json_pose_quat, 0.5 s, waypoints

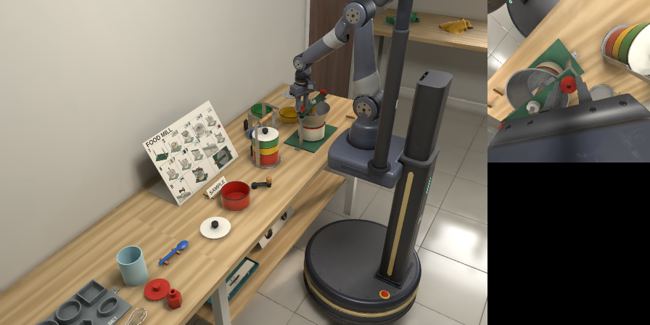R 382 -14 214, 0 1 -100, 36 93 1, 29. Base. Camera -469 1530 1182, 50 -64 -59, -81 -58 -5
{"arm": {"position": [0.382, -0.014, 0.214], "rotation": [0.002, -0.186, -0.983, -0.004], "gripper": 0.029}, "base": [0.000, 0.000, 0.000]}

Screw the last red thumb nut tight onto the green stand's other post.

{"arm": {"position": [0.382, -0.014, 0.206], "rotation": [0.002, -0.544, -0.839, -0.004], "gripper": 0.001}}
